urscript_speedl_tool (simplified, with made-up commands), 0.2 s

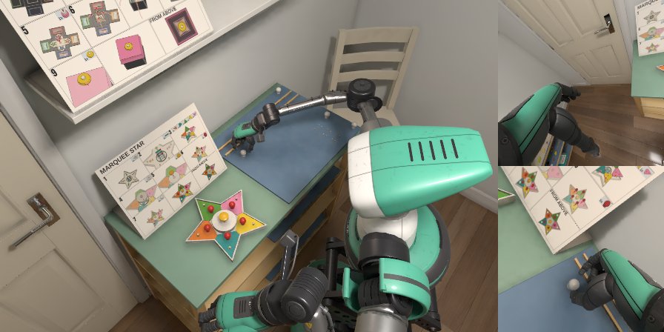R -29 1106 971, 0 100 -1, -98 0 21, 21, tips 15 22 124, 15 72 125, 6 43 74, -10 40 66, -21 39 60. L -23 731 207, 0 100 0, 100 0 -4, 96, tips 15 12 123, 21 -106 124, 4 -106 125, -13 -107 122, -28 -104 102. Base. Camera 1158, 0 78 62, 100 0 0

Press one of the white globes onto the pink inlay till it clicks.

right: speedl(in_tool([-0.003, 0.003, 0.047, 0.00, 0.00, 0.00]), a=5)
right: rq_move(213)
right: set_thumb([0.000, 0.005, 0.000])
right: set_index([0.001, -0.008, 0.000])
right: set_middle([0.000, 0.000, 0.000])
right: set_ring([0.000, 0.000, 0.000])
right: set_little([0.000, 0.000, 0.000])
left: speedl(in_tool([0.000, 0.000, 0.000, 0.00, 0.00, 0.00]), a=5)
left: rq_move(0)
left: set_thumb([0.000, 0.000, 0.000])
left: set_index([0.000, 0.000, 0.000])
left: set_middle([0.000, 0.000, 0.000])
left: set_ring([0.000, 0.000, 0.000])
left: set_little([0.000, 0.000, 0.000])
set_base([0.000, 0.000, 0.00])
